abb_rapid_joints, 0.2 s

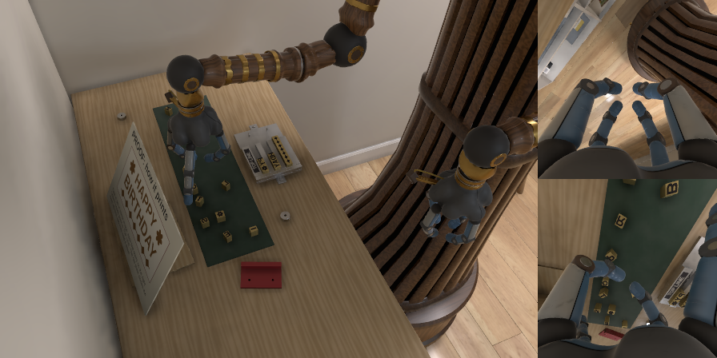R joints -20 14 18 90 -4 -104 -148, 629 -195 881, -1 0 -100, -85 52 1, 18, tips 0 -19 163, 145 0 158, 0 19 163, -145 0 158. L joints -5 -50 1 137 1 -87 94, 178 240 874, 0 0 -100, -1 -100 0, 34, tips 0 27 179, 27 0 179, 0 -27 178, -27 0 179. Torso joints 558. Base. Camera 826 639 1844, -27 -57 -78, -91 42 0
T_ROB_R: MoveAbsJ [-19.6,13.6,18.2,90.3,-4.2,-104.0,-147.6], vmax, fine, tool0;
T_ROB_R: g_MoveTo 17.9;
T_ROB_R: Set_thumb [0.0,-18.7,163.1];
T_ROB_R: Set_index [145.4,0.3,157.9];
T_ROB_R: Set_middle [-0.1,18.8,163.1];
T_ROB_R: Set_ring [-145.3,0.0,157.9];
T_ROB_L: MoveAbsJ [-5.0,-50.0,1.3,137.5,1.1,-87.3,93.6], vmax, fine, tool0;
T_ROB_L: g_MoveTo 33.9;
T_ROB_L: Set_thumb [0.0,26.9,178.8];
T_ROB_L: Set_index [26.5,0.0,178.6];
T_ROB_L: Set_middle [0.0,-26.6,178.5];
T_ROB_L: Set_ring [-27.1,0.1,179.3];
Set_torso [557.7];
Set_base [0.0,0.0,0.0];

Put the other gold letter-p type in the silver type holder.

T_ROB_R: MoveAbsJ [-17.9,18.1,19.0,83.8,-6.1,-101.0,-142.8], vmax, fine, tool0;
T_ROB_R: g_MoveTo 17.3;
T_ROB_R: Set_thumb [0.0,-18.1,163.9];
T_ROB_R: Set_index [145.6,0.3,157.7];
T_ROB_R: Set_middle [-0.1,18.6,163.1];
T_ROB_R: Set_ring [-145.8,0.0,157.5];
T_ROB_L: MoveAbsJ [-5.0,-50.1,1.3,137.5,1.1,-87.2,93.6], vmax, fine, tool0;
T_ROB_L: g_MoveTo 34.5;
T_ROB_L: Set_thumb [0.0,27.1,178.6];
T_ROB_L: Set_index [26.7,0.0,178.6];
T_ROB_L: Set_middle [0.0,-27.3,178.8];
T_ROB_L: Set_ring [-27.4,0.0,178.8];
Set_base [0.0,0.1,0.0];
